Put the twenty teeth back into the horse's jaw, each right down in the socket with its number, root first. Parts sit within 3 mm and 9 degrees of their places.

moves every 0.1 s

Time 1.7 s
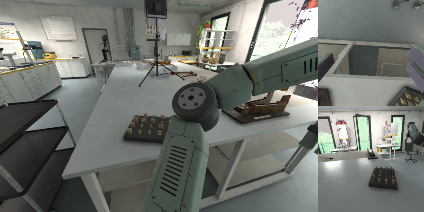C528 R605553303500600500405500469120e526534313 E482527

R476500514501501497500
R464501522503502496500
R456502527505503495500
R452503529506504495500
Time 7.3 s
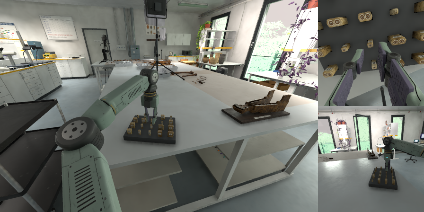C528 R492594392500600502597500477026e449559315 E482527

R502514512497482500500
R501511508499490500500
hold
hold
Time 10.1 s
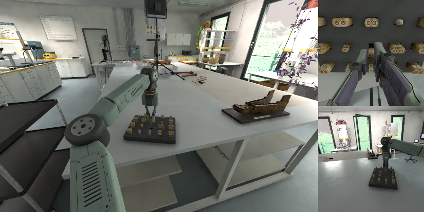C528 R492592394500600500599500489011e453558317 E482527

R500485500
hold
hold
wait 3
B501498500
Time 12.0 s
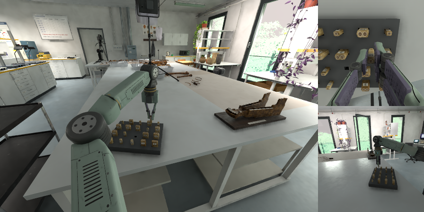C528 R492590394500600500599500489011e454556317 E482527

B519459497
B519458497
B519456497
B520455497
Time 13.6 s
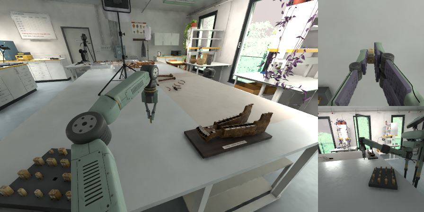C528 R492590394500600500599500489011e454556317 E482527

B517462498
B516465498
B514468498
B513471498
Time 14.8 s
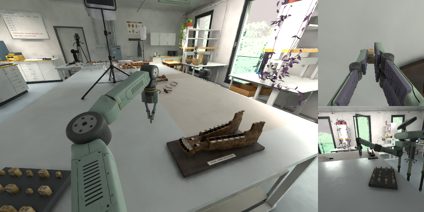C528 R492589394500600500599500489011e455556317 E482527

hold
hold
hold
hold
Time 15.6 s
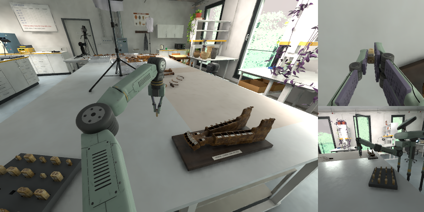C533 R506588395500600500598500480011e462554322 E487531

E570564
E553548
hold
hold
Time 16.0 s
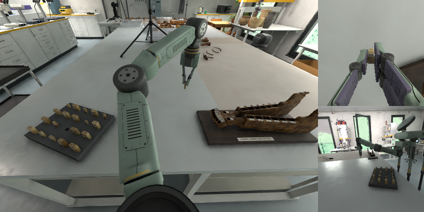C544 R542584392500600500592500460011e483550330 E499543

hold
hold
hold
hold
R502495489500498498500
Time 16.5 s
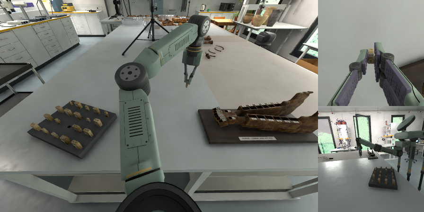C544 R543583392500600500591500459011e484550330 E499543

R504489477500496495500
R506484466500493491500
R507483461499490488500
R507485458498489486500
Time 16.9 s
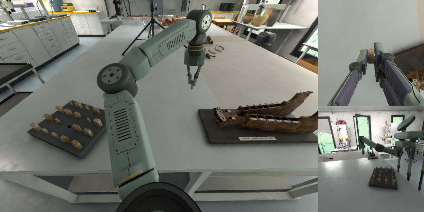C544 R546577378513599501595488470011e473549326 E499543

R507486457497489485500
R508489457496489485500
R508491456495489486500
R508495455495489486500
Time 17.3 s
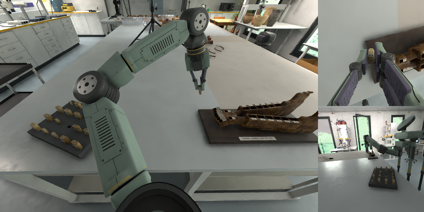C544 R549573360533595501594468486011e459552320 E499543

R509498455495489485500
R510501456495490486500e473520487
R510504459495493489500
R511509470497496493500
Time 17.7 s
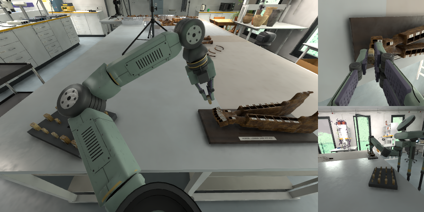C544 R553574342548588501588452499011e448559315 E499543

R510511481498498496500
R507508491
hold
hold
hold
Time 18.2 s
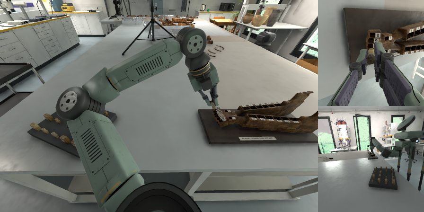C544 R556576339550587500587450501011e446561314 E499543

R500504499
R501507498
R504510498
R507512499
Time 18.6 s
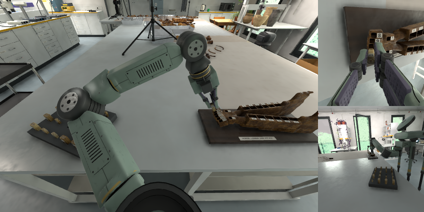C544 R557580338550587501587450501011e446562314 E499543

R508512500
R506511500
R505510500
R505509500
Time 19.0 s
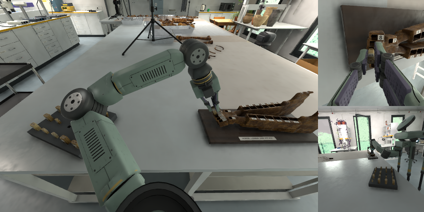C544 R559584338550587500587450501011e447563316 E499543

R506510500
R507512500
R507511500
R505508500
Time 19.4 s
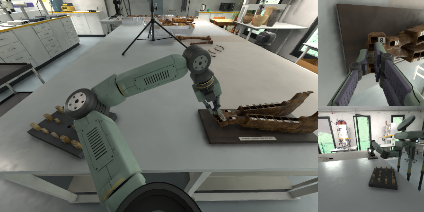C544 R562588338550587500587450501011e448564317 E499543

R503506500
hold
R501502500
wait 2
R501502500500500500515
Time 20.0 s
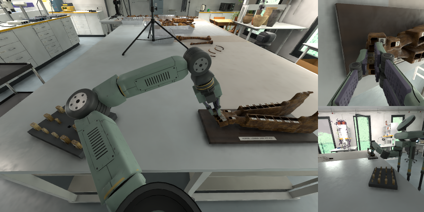C544 R563589339550586501586450501011e449565317 E499543

hold
hold
hold
hold
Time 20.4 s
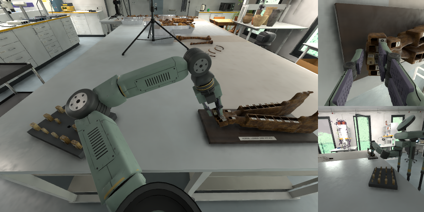C544 R563590338550586501586450501026e449565317 E499543

hold
R496494500
R490484501
R481479505501502501500
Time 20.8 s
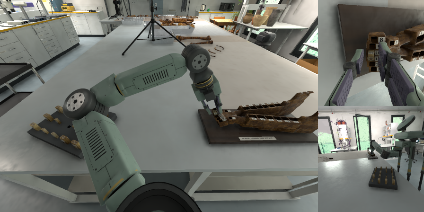C544 R560586339550586501586450501026e448564316 E499543

R472480511503505502500
R463487519506511504500e489505492
R456492527509517505500e489511493
R453497530510520506500
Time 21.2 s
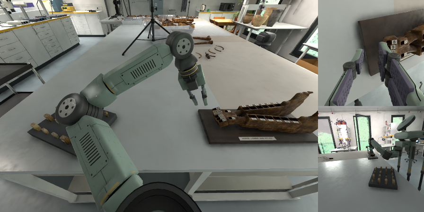C544 R545581347546589501587455480026e443566313 E499543

R449500531510521507500
R447501527510522508500
R446502523510522508500e488497487
R443502519509523508500e484490481
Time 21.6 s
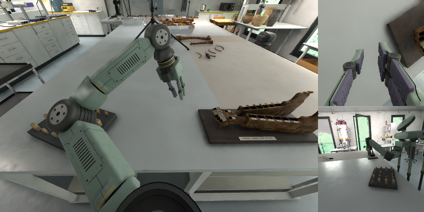C544 R523581358537593500580468449026e439568309 E499543

R442502514509523507500e481479473
R441502508508523507500e480477469
R441502503508523507500e481477467
R442502499507523507500e483482468
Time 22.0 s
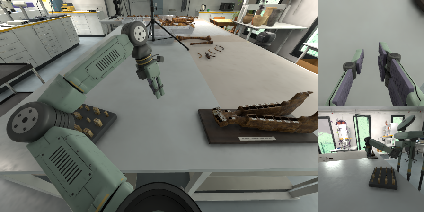C544 R499582361528596500561482423026e431560297 E499543

R441503495506523507500e484482465
R441503490506524507500e485483463
R443502486506524507500e486487464
R443503483505524507500e487495467
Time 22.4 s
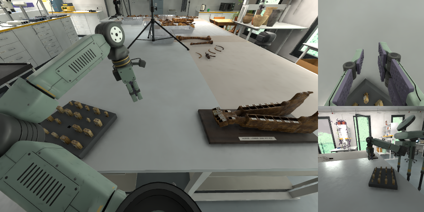C544 R475583356519598500533494406026e424554282 E499543

R445504482504523507500e489493465
R444504480503524507500e490494464
R445502479503524507500e493489464
R444503478502525507500e493496465
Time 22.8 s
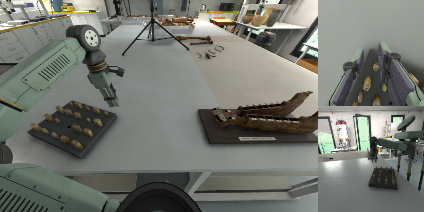C544 R452585348510599500500500400026e420552267 E499543

R444504479502524508500e494500469
R446506479501523507500e497496469
R449507480500521506500e498496471
R457510483500516505500
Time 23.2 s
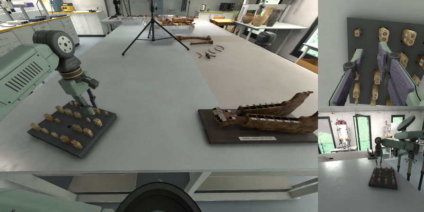C544 R430587339502600500470500405026e418550254 E499543

R471514489500509503500
R483514494
R493508498
hold
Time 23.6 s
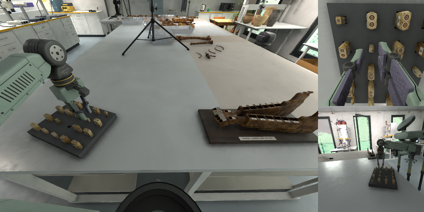C544 R424591337500600500465500406026e417554250 E499543

hold
R502504499
R503509498
R502514499
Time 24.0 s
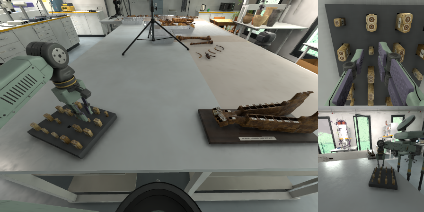C544 R424593337500600500465500406026e417554250 E499543

R500517500
R500516500
R500512499
R500507500
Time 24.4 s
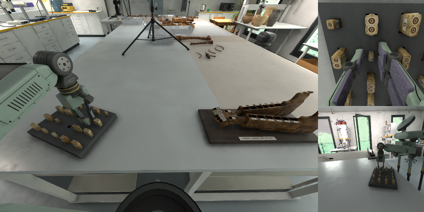C544 R425599337500600500465500406026e416557249 E499543

R500504500
R500502500
hold
R500500500500500500481
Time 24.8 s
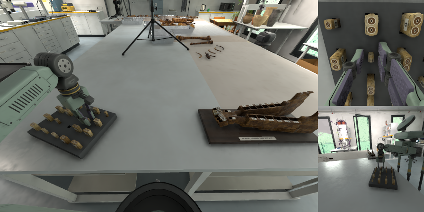C544 R424600337500600500465500406026e416558249 E499543

hold
hold
hold
hold
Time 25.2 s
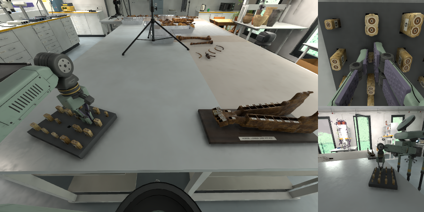C544 R424600337500600500465500406010e416558249 E499543

hold
hold
R500500500500500500497
R500499500500500500497
R500493500500500500497
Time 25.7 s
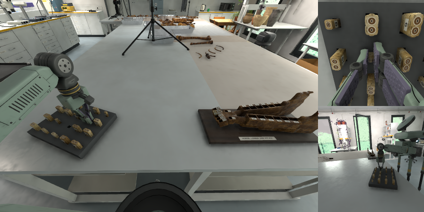C544 R424600337500600500465500406009e416558249 E499543

R500486500500500500497
R500477500501500500497
R500470500500500500497
R500469500500501500497
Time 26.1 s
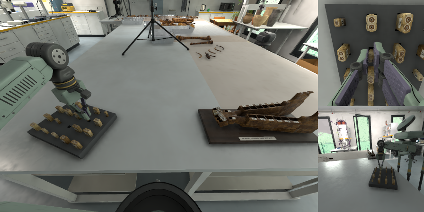C544 R424591337500600500465500406009e417554249 E499543

R500474500500501500497
R500485500500500500497
R500494500500500500497
R500500500500500500497
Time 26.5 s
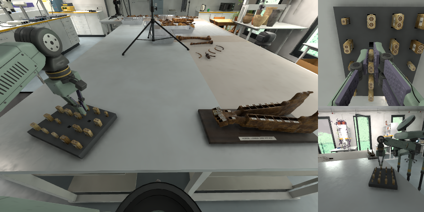C544 R424584337500600500464500407009e418550251 E499543

R500500500500500500497
R502500500500500500497
R514497501500499500497
R528494501500498500500
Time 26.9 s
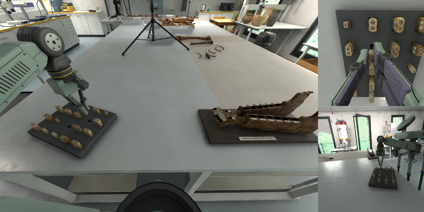C544 R428583337500600501465500406009e418550251 E499543

R544491501500497500500
R553490501500497500500
R558489502500496500500e509481513
R559489502499496499497e508485518
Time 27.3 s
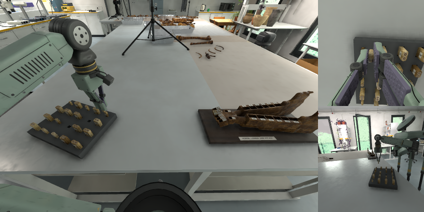C544 R449579337499600501470500405009e421544254 E499543

R558490501499496499500e507491523
R559490501500496499497e507494527
R558491502500496499500e510491528
R559491502500496499500e510496535
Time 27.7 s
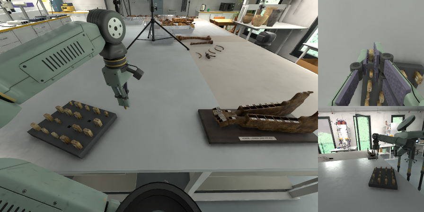C544 R473575338499600500476500403009e424540265 E499543

R559492502500495499500e513494536
R559493502500495499497
R559494501500496500500e521489536
R559494501500496500500e523493540
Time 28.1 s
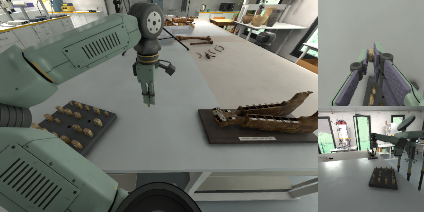C544 R495573338499600500481500402009e431536280 E499543

R558495502500496499497e525498543
R559496502500496499500e529498542
R559498502500496499500e532501543
R560498502500495499500e537500542
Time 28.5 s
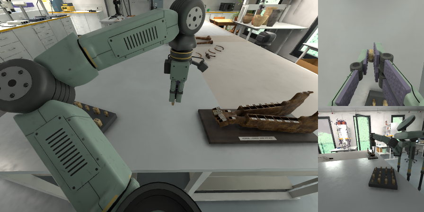C544 R522571339499600499488499401009e444535298 E499543

R558499502501496499500e539503541
R560499502501496499500e543502538
R558500502500496499497e545499532
R559500502500496500500e549503532
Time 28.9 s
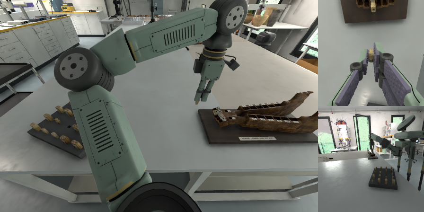C544 R547571340500600499494499400009e461535313 E499543

R559501501501496500500e551503528
R559501501501496499497
R556503502501496499500
R552506502500496499500e548509517
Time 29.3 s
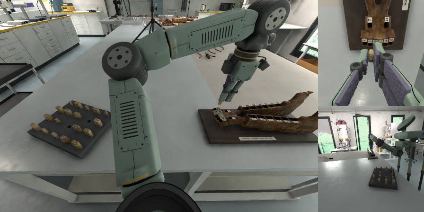C544 R570572340499600500500500400009e483535323 E499543

R539511502e536516516
R525515502500499499497
R511510501
hold
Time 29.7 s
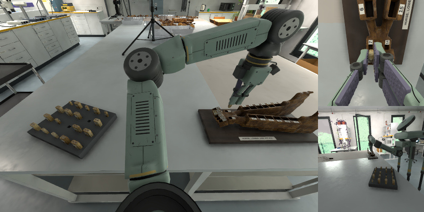C544 R580576341500600500501500400009e494539327 E499543

hold
hold
hold
R499505501
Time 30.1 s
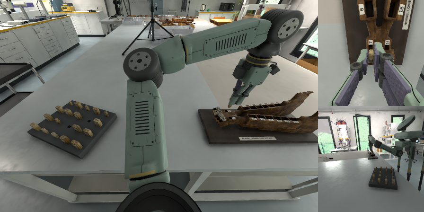C544 R580576341500600500501500400009e494539327 E499543

R498511501500500501500
R498514501
R499513500
R500511500
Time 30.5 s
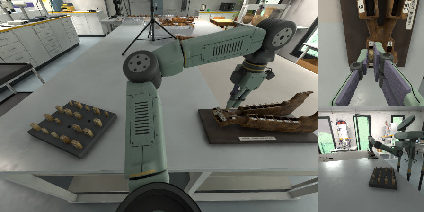C544 R579581341499600500501500400009e493541328 E499543

R500510500
R500511500
R500512500
R500511500
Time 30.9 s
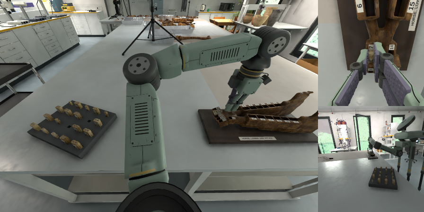C544 R579586341500600500501500400009e492543329 E499543

R500508500
R500506500
R500504500500500500497
R500502500500500500497
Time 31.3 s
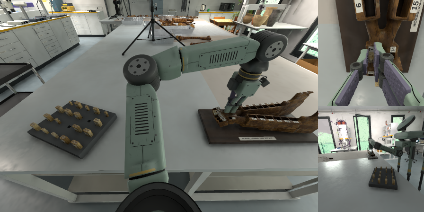C544 R579588341500600500501500400009e492544329 E499543

hold
R500501500500500500497
R499501500500500500497
R499501500500500500497
R500501500500500500497
R500501500500500500497
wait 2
R499501500500500500517
hold
R500501500
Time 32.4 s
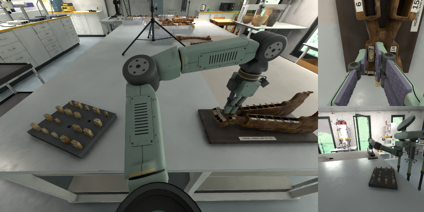C544 R579588341500600500502500400018e491544329 E499543

hold
hold
hold
R499494500
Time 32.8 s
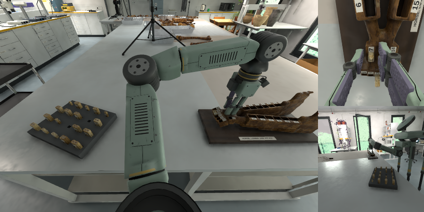C544 R579588341500600500501500400026e491544329 E499543

R499483500
R493477501500501500500
R482479502
R467486505500501500500
